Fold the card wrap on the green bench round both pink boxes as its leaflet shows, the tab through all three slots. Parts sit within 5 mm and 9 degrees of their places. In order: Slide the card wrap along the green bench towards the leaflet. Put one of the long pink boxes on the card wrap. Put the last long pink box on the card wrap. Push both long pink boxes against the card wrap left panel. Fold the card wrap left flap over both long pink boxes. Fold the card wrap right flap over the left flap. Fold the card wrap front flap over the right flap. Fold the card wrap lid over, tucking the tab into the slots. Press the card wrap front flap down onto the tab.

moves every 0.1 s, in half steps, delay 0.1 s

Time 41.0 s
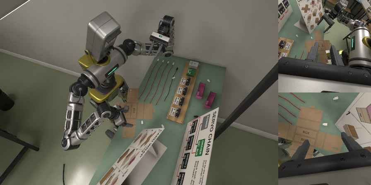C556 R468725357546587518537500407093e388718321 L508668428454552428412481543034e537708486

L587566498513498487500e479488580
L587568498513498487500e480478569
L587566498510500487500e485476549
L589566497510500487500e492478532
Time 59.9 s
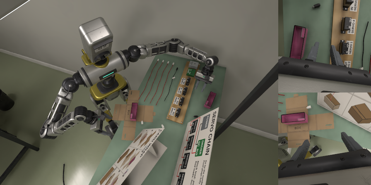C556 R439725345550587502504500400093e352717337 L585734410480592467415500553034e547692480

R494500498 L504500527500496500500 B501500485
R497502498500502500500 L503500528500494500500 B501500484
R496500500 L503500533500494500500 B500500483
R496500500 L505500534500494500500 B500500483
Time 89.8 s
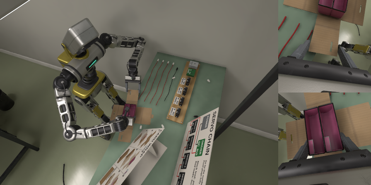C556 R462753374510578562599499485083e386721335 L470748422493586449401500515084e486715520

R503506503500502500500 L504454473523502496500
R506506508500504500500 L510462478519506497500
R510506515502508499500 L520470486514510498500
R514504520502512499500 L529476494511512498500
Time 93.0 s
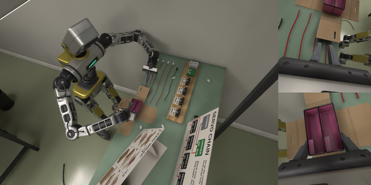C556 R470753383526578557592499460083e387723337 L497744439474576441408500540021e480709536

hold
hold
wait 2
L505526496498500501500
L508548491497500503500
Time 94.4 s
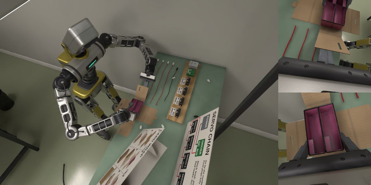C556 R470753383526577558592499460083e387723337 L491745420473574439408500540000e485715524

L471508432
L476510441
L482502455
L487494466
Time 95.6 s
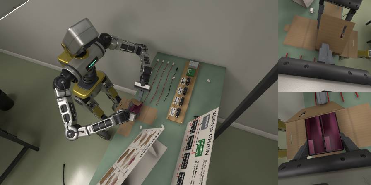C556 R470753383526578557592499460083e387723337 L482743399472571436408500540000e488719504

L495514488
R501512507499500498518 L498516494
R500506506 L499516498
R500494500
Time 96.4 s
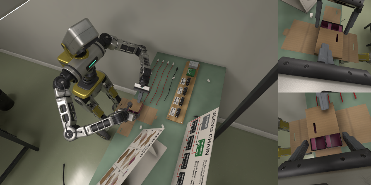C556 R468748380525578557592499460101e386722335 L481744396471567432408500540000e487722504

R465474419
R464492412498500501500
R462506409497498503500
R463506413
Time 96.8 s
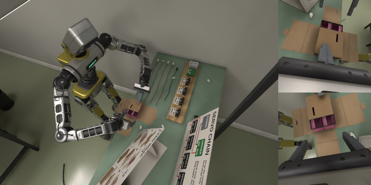C556 R461743362525579555591499460101e378716331 L481744396471567432408500540000e487722504

R469504429498500501500
R477504449
R489502472498500501500
hold
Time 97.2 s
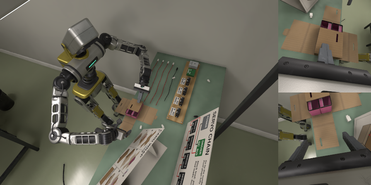C556 R455744349524580555592499460101e371713329 L481744396471567432408500540000e487722504

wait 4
R503502500
hold
hold
R500502500
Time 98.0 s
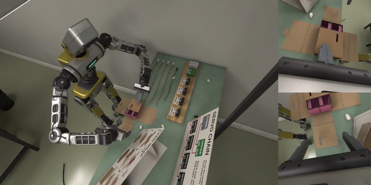C556 R455744348524581554592499460101e371712329 L481744396471567432408500540000e487722504

hold
R500504500
R500518497
R499534498503502500500
R499542498504502499500
R499542498504502499500
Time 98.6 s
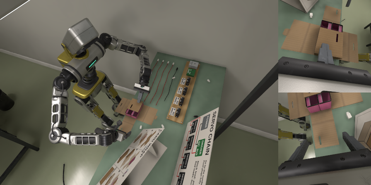C556 R455748348524580554591500460101e371714329 L481744396471567432408500540000e487722504

R500536500
R500526500
R502512499
hold
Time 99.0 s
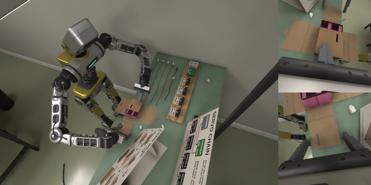C556 R454755348525579556591500459100e370716330 L481744396471567432408500540000e487722504

R502506499501500502500
R502506499501500502481
hold
hold
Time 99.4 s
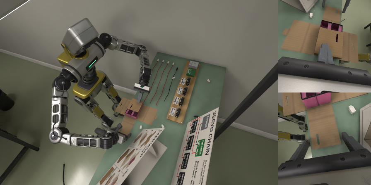C556 R454755348526579556591499459091e369716330 L480744396471567432408500540000e487722504

hold
R512504495498502504500
R511490498492502507500
R514470501485502507500
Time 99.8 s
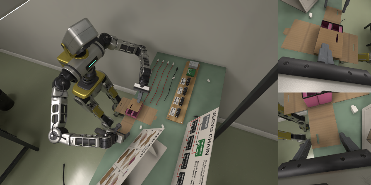C556 R453755349525579556591499460084e369716330 L480744396471567432408501540000e487722504

R515446508478500511500
R514432520474502512500
R519428534469502513500
R521430543469500513500
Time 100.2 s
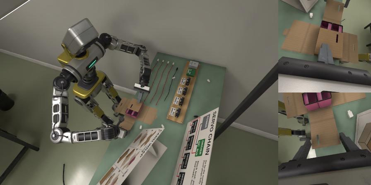C556 R455745350519588543591500459084e375711328 L481744396471567432408500540000e487722504

R521442543474500512500
R517458535481500508516
R511478519490500503500
hold
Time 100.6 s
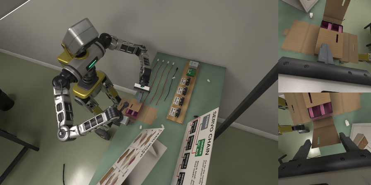C556 R459733359511596525591500459089e388706329 L481744396471567432408500540000e487722504

R502500499500500500500
R500502497
R494508484510500497500
R487514469519500492500
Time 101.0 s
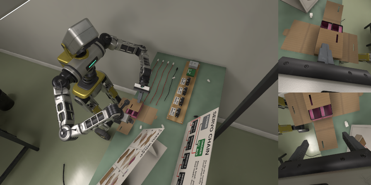C556 R459732359511597523591500459100e389706329 L481744396471567432408500540000e487722504

R480520452526500488500
R475526443531500487500
R471536435534500484500
R471546435534500484460
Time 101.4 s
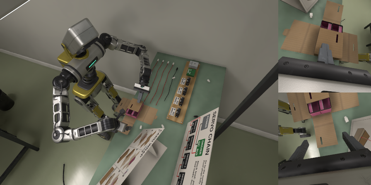C556 R455736350518590540591500459100e377708328 L481744396471567432408500540000e487722504

R476560444529500488460
R486568462523500490460
R500562494515500493460
R515542524507500496460
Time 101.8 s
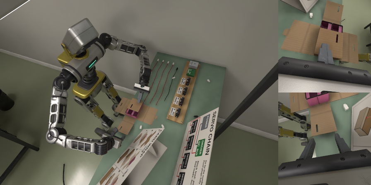C556 R450748339526577559591500459058e368712329 L481744396471567432408500540000e487722504

R525504539502500499472
R533470545
R538458554
R543464563
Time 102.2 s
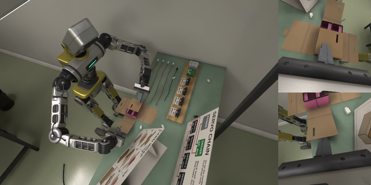C556 R455750346528574561591500459000e370715330 L481744396471567432408500540000e487722504

R546478569
R544490570
R539498567
R532500559
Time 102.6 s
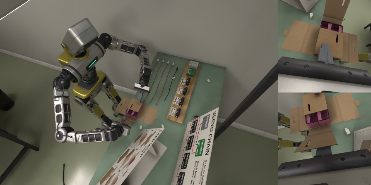C556 R463745358528574561591500459000e378717331 L481744396471567432408500540000e487722504

R523496546
R517492535
R515488530
R513488528
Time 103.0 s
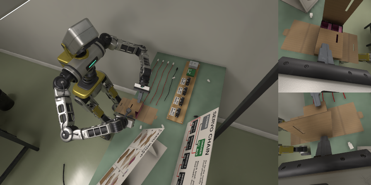C556 R469744370527574561591500459000e384718333 L481744396471567432408500540000e487722504

R513492528
R513496528
R512502526
R512506524
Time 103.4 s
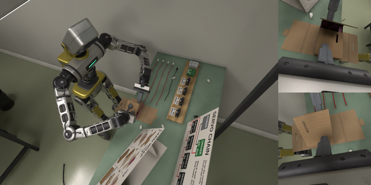C556 R472742377528574561591500459000e387719334 L481744396471567432408500540000e487722504

R511512522
R510514518
R506516513
R504516505
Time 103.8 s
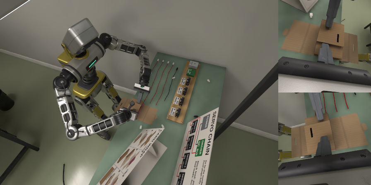C556 R474743381528574561591500459000e390720336 L481744396471567432408500540000e487722504

R503516503
hold
R503516503500500503500
hold
R501514502
hold
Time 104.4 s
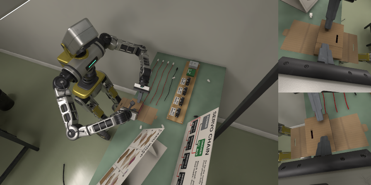C556 R474744382528574561591500459000e390720336 L480744396471567432408500540000e487722504

R500512500
R500512497
R499512496
R499514496
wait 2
L497492508
L485472513506500498500
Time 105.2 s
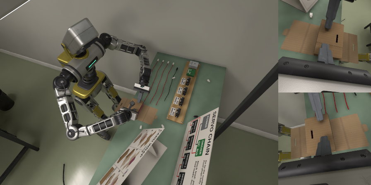C556 R474744382528574562591500459000e390720336 L481744396471567432408500540000e487722504

L452468512509500492500
L415486512514500488536
L397500512515500487500
L398506513515502487500
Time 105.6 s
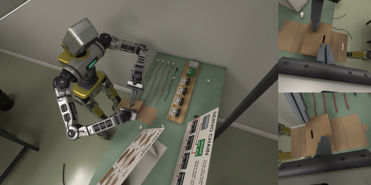C556 R474744382528573562591500459000e390720336 L470740399474573436408502540003e488719503

L410522514511502482500
L425538514503500479500
L448546513497500479500
L469548510494500481500
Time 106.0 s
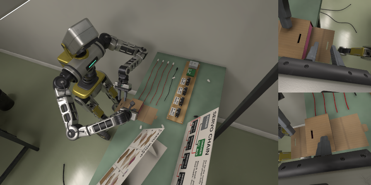C556 R474744382528573562591500459000e390720336 L449745402486580441410513540036e488721497

L488550505e488522513
L500550500497500497500e490516516
L512532495
L515510493
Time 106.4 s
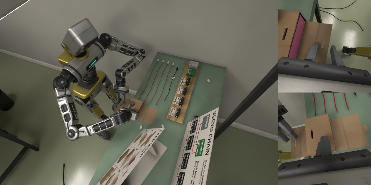C556 R474744382528573562591500459000e390720336 L447755403491579439411521540036e485726499

L512492495
L506482498
L507474496
L510468494
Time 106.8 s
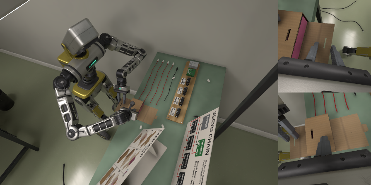C556 R474744382528573562591500459000e390720336 L448753403491579439411520540036e485725499

L515460493496500493500
L518454490493500485500
L522450489492498481500
L526450488490498479500
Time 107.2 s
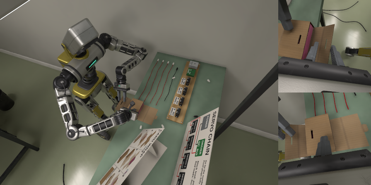C556 R474744382528573562591500459000e390720336 L451744402496578437412527540036e488722497

L532454486492500481500
L537462482494500487500
L541482481499500496500
L544500481501500504500
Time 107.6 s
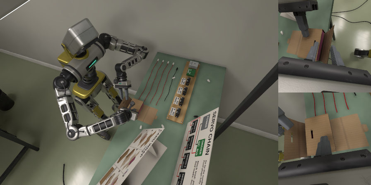C556 R474744382528573562591500459000e390720336 L458735398505574433416539538036e490717494

L550508478503500510500
L551510477505500512500
L546512479505500509500
L537516482504500505500
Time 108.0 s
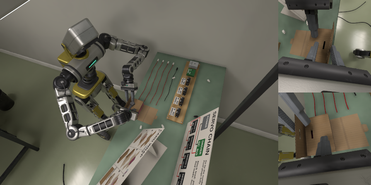C556 R474744382528573562591500459000e390720336 L468737394500576435414532539036e491715495

L528518487
L521522490500498500500
L512524495
L507522496
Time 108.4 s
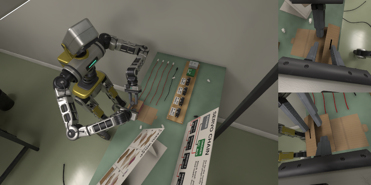C556 R474744382528573562591499459000e390720336 L473740392498577436413530539036e491715495

L504514499500500500500
hold
hold
R490496498498502501500
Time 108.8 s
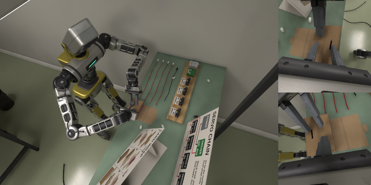C556 R474744382528573562591499459000e390720336 L473742392498577436413530539036e490716495

R480480501501506502500
R461476510506514498500
R442488518509520495500
R440504519509518495500
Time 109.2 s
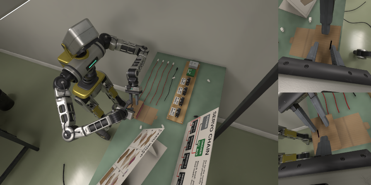C556 R468740383533572561588500453000e385720334 L473742392498577436413530539036e490716495

R456514516507514496500
R478524508
R493526504 L502504499
R500518500 L502486499
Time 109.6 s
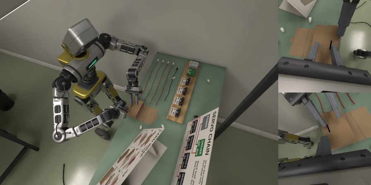C556 R460743386541568561584499445000e371721332 L473742392498577436413530539036e490716495

L509468495503500500500
L533472480508500509500
L560492462516500518516
L574506455519498523500
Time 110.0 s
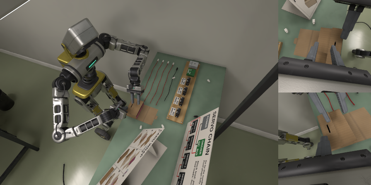C556 R460743386541567561584499445000e370721333 L476737390496578438412527539036e492713492

L578512452519498523500
L576518453520498520500
L572524452518498518500
L554536449513498515500
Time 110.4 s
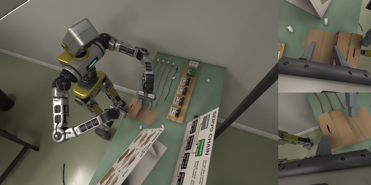C556 R460743386541567562584499445000e370721333 L494740379482586452409504541052e491708478

L535548449508500509500
L520550456504500505500
L513542466
L507526481500498500500
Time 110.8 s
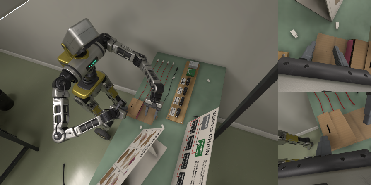C556 R460743386541567562584499445000e370721333 L500749369475586456409495541052e486705461

hold
hold
hold
hold
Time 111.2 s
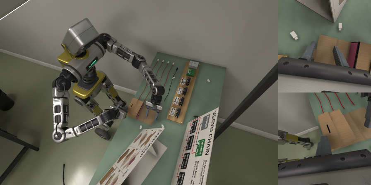C556 R460743386541567562584499445000e370721333 L501751368476586456409495541052e484706457

L502502499
L503504497
hold
hold
hold
